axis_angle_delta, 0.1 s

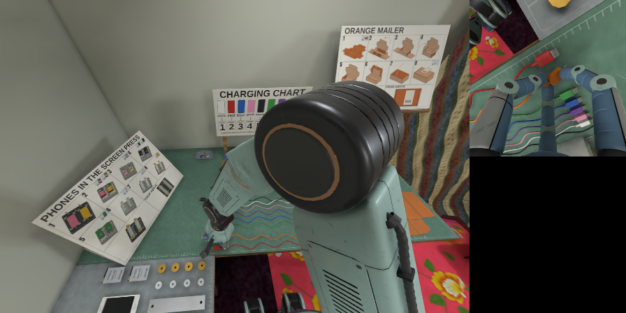R 284 234 30, 1 9 -100, 89 46 5, 15, tips 0 -9 147, 23 13 147, -10 6 147. Base. Camera 55 200 695, 70 -8 -71, -12 -99 0

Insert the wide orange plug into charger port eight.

position: 0.0 -0.3 0.5; rotation: -1.00 0.06 0.00 9.0; gripper: 0.0; thumb: 0.0 1.2 -0.6; index: -1.5 -0.9 -0.7; middle: 1.5 -0.9 -0.9
base: 0.0 0.0 0.0
